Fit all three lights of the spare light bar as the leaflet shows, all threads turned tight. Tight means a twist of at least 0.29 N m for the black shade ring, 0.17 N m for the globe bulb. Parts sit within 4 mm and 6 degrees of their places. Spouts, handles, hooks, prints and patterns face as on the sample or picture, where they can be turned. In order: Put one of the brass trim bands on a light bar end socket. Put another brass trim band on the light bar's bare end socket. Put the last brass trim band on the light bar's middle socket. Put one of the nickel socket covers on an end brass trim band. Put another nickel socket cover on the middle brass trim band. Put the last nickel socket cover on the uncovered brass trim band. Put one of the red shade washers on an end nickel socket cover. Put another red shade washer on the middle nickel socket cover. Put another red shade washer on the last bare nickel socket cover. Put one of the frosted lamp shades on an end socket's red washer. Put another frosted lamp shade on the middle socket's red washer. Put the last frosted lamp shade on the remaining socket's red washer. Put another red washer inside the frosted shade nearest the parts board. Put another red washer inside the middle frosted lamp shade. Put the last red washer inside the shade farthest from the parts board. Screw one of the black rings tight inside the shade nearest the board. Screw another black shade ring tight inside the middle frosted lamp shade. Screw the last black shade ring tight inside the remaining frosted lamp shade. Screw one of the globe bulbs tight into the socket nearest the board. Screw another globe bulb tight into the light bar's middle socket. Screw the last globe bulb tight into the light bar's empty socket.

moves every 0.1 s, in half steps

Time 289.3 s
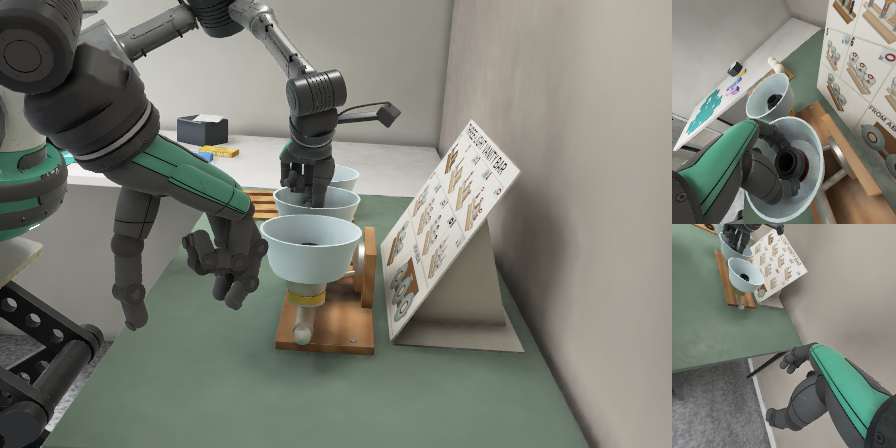C518 R477553373500600500576500565062t514508624i523585625m506585626r490540566l478539560e385538357 L500576513500600500500500400044t515483624i523424625m506424625r490460563l479461557e456502553

L498502502500608500500t501478496i499512498m499510498r500500497
L498502502500610500500l500500498e463484574
L500504500498612500500r500500497l500500498
L498504500498612500500l500500498
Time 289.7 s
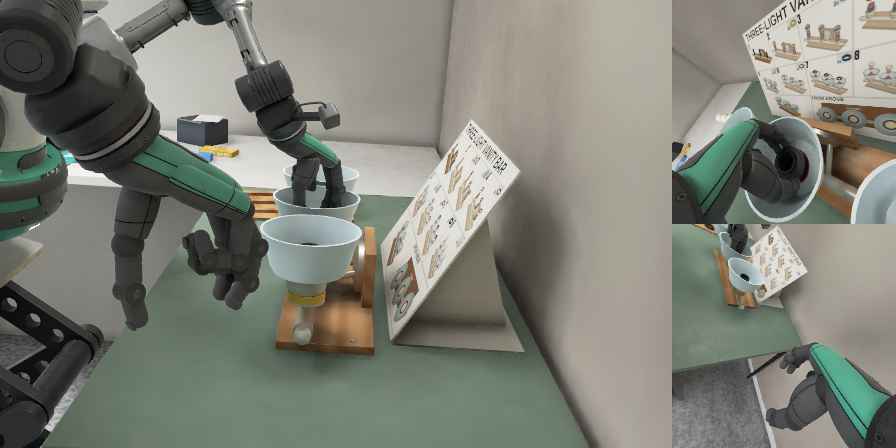C518 R477553373500600500576500565062t514508624i523585625m506585626r490540566l478539560e385538357 L500576513500600500430500429043t515482624i523424625m506425625r491460560l479460555e449499568

L498504500498612500500r500499497l500499498e456538610
L498504498498612500500
L498504498498612500500i499513498r499499498l500499498
L496504498498610500500e449550580
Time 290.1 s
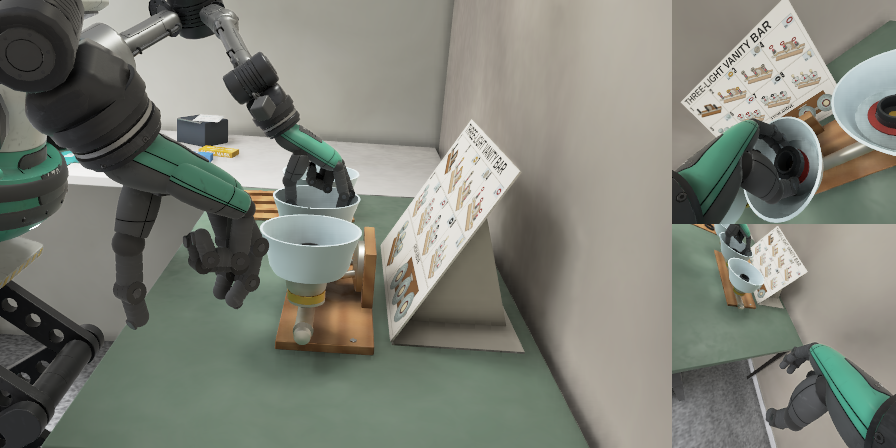C518 R477553373500600500576500565062t514508624i523585625m506585626r490540566l478539560e385539357 L500576513499600500400499501043t515482624i523424625m505424625r490459557l479459552e440508589

L496504500498602500500
L496504498498594500500t501480496m501511497r500498499l500499499
L498502498498588500500
L498502498496588500500e503554518
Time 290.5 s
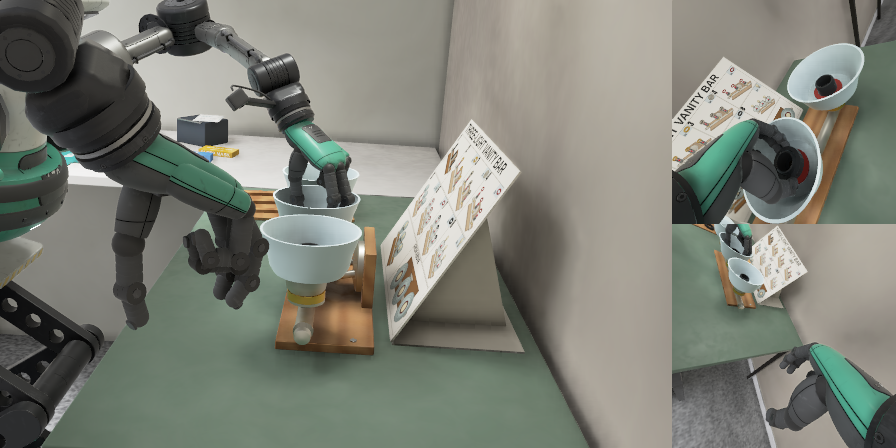C518 R477553373500600500576500565062t514508624i523585625m506585626r490540566l478539560e385539357 L500576513500600501424499565043t513482624i523424626m506424625r490457556l478458551e434517598

Re502498500 L498502498496590502500e518572509
L498504500498596502500t504479496i499512498e534576495
L498504500498604502500
L498504498498608502500
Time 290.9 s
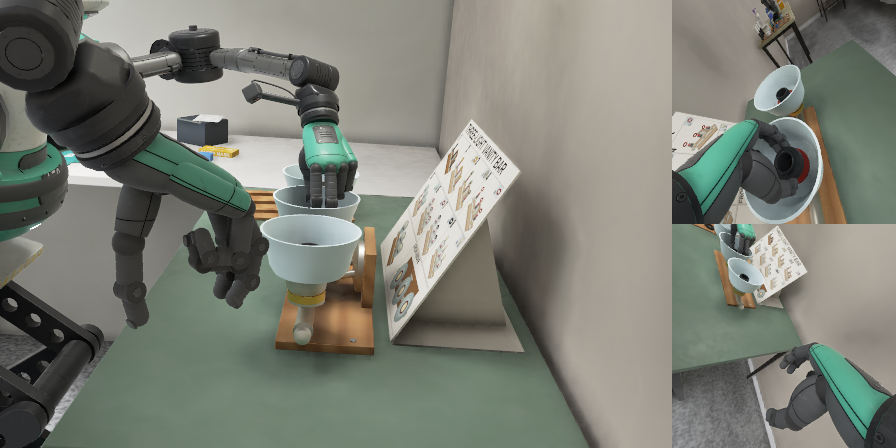C518 R477553373500600500576500565062t514508624i523585625m506585626r490540566l478539560e384538357 L500577513500600501481499598043t513482624i524424626m506424625r490457556l478458551e440531597

L496504498498610502500
L496504498500612500500e567510429
Re506506498 L496504498500614500500t505478495
L496504500500614500500e561494414
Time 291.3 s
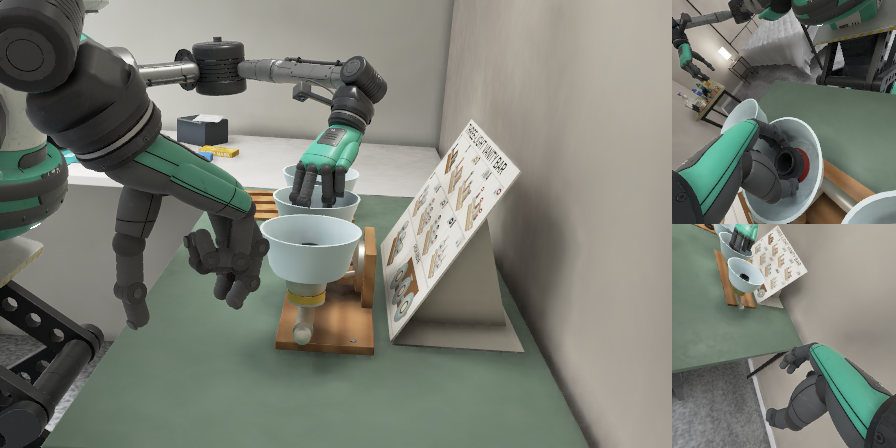C518 R477553373500600500576500565062t514508624i523585625m506585626r490540566l478539560e385538357 L500577513501600500557500582043t513483624i524425626m506425625r490457556l478458551e453534584

L496504500500612502500
L496504500502612502500e544488410
L496504500502612500500e535476415
L496504502502612500500e521450423
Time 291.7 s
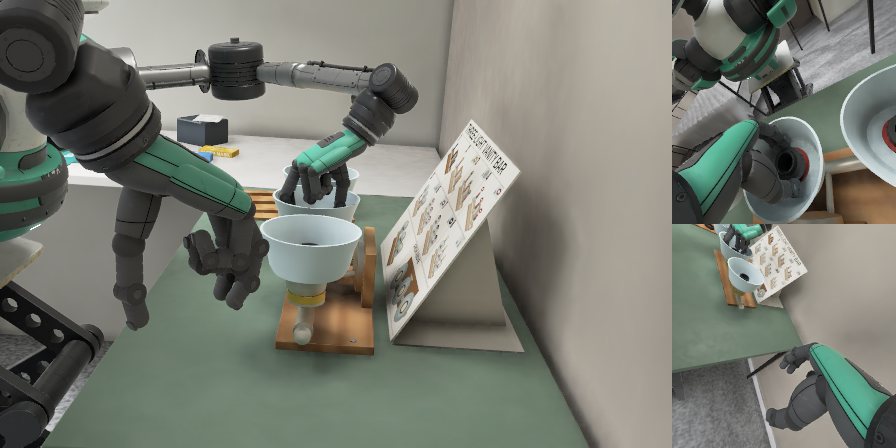C518 R477553373500600500576500565062t514508624i523585625m506585626r490540566l478539560e385539357 L500577513501600499599500516043t516484624i523425625m506426625r490457556l478458551e463532566

L498504502502612500500e505422430
L498504502502612500500e497418436
L498502502502604500500t500477495i499510498m499507498e492438456
L500502504502568500500
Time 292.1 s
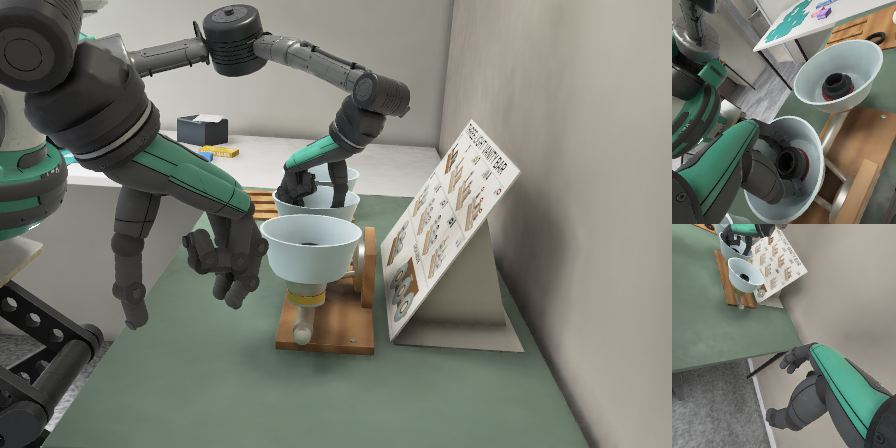C518 R477553373500600500576500565062t514508624i523585625m506585626r490540566l478539560e385539357 L500577512500600499582499443043t517484624i524425625m506426625r490457556l478458551e463518554

L500502504502528500500
L500502502
Lt499477495
Lt499482497i500508499m500506498
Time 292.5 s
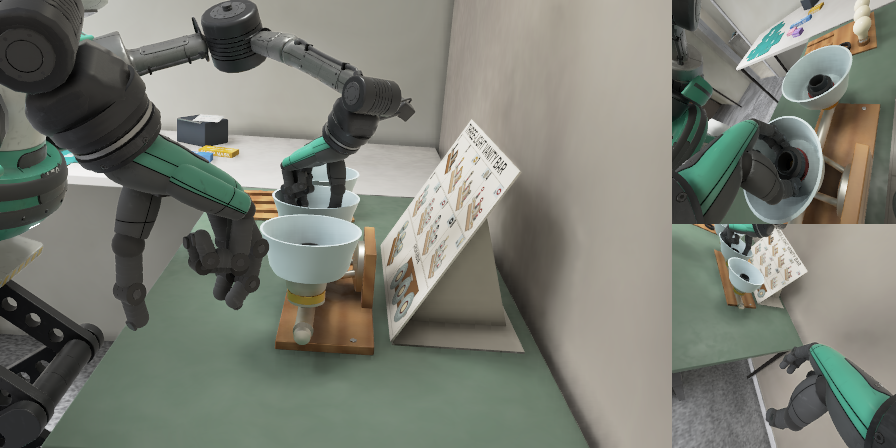C518 R477553373500600500576500565062t514508624i523585625m506585626r490540566l478539560e385539357 L500577513500600499574500433043t517483624i524425625m506426625r490457556l478458551e463517554

L498502502502498500500t500494500i500503500m500502500
L498502502502494500500t500501500i500499500m500499500
Lt500501500m500499500
L500502502500494498500t500501500i500498500m500498500
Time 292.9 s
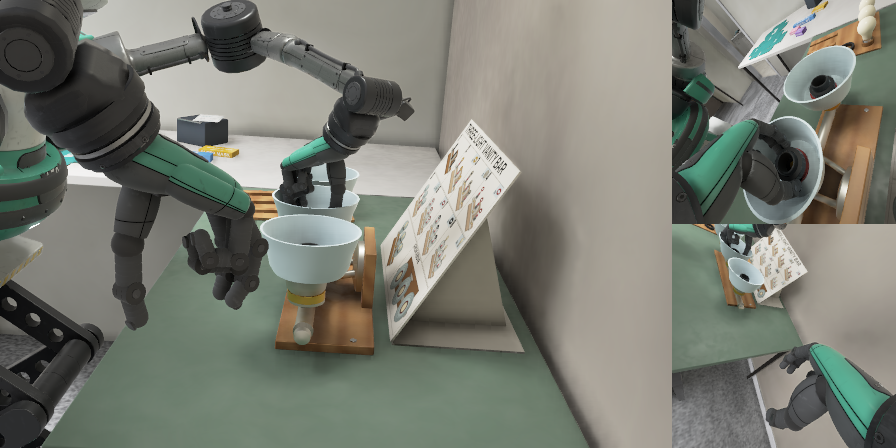C518 R477553373500600500576500565062t514508624i523585625m506585626r490540566l478539560e385539357 L500577513500600500576500435047t516486624i524424626m506425625r490457556l478458551e463517554

L500492500500488500500t501501500i500497500m500497500e498486498
L500484500500474500500t501503500i500496500m500496500e498486496
L500486500502442500500t501503500e496496508
L500494502500410500500t500501500i500498500m500497500r500501502l500501501e497502524
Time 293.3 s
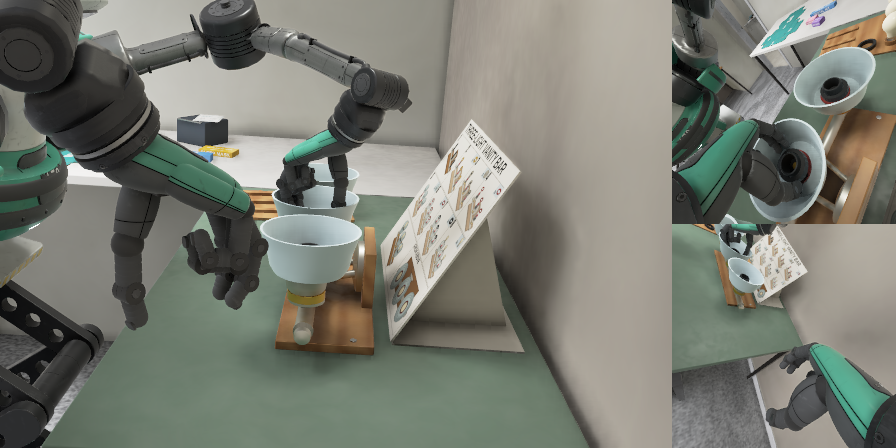C518 R477553373500600500576500565062t514508624i523585625m506585626r490540566l478539560e385539357 L500574513500600500588500452053t517489625i524420626m506421625r490457556l478458551e462516554

L500502502500392500500t499499500r500502504l501502503
L502502502500388500500r500501503l501502506e486500557
L500502502500388500500t499499500r500501506l500501504
L498500500500388500500t499499500m501500500e470522591
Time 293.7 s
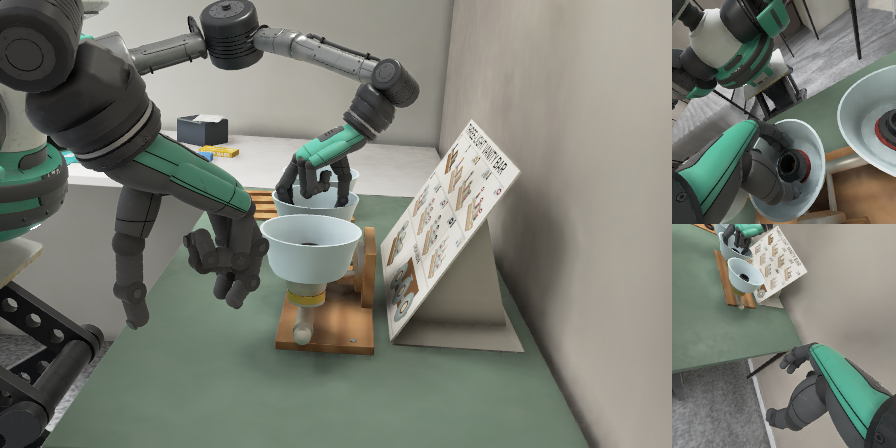C518 R477553373500600500576500565062t514508624i523585625m506585626r490540566l478539560e385539357 L500575513500600500598500518054t516488625i524419626m506419625r490459560l479460555e460517564

L498500500500388500500r500501505l500500502e462536604
L500502502500388500500r500500502
L500498502498388498500r500500502
L498500500498388498500l500500501e431490581
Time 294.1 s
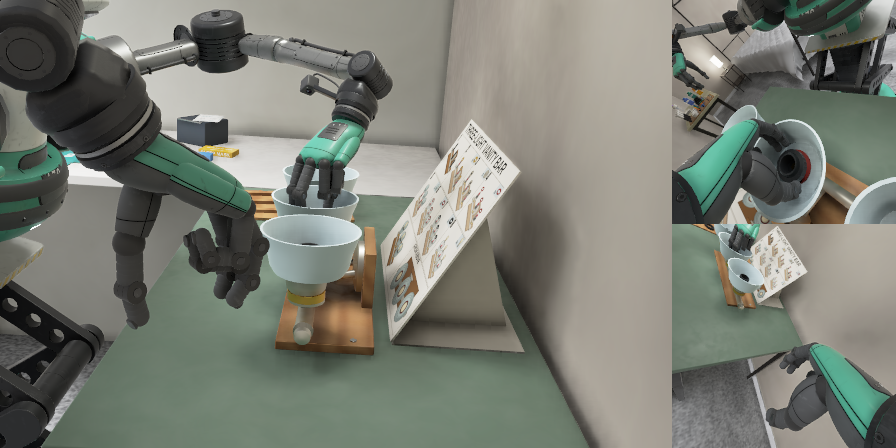C518 R477553373500600500576500565062t514508624i523585625m506585626r490540566l478539560e385539357 L500574513499600501556500583053t515487625i524419626m507419625r490460565l478460558e451521584

L498500500500388498500
L500500500500390498500l501500501e430472555
L500500500500396498500
L498500500500404498500e449448516
